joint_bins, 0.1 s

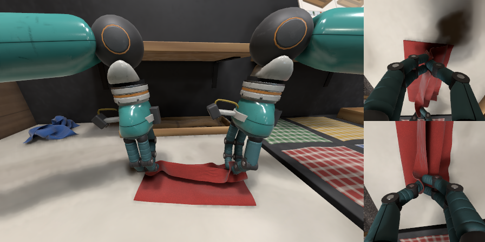R joints 64 54 -56 116 76 -90 77, 401 -144 59, 2 10 -100, 99 -12 0, 0, tips 0 -8 145, 12 4 147, -12 2 147. L joints 73 38 -61 102 75 -90 -111, 424 45 54, 0 -10 -99, 99 -11 1, 0, tips 0 11 145, 12 0 146, -12 -1 146. Torso joints 478. Base. Head -5 22. Camera 201 -8 250, 92 -8 -38, -9 -100 0

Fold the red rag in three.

129 128 129 125 128 128 125 0 128 128 128 128 128 128 128 128 128 129 128 129 126 128 129 126 1 128 128 128 128 128 128 128 128 128 128 128 128 128 128 128
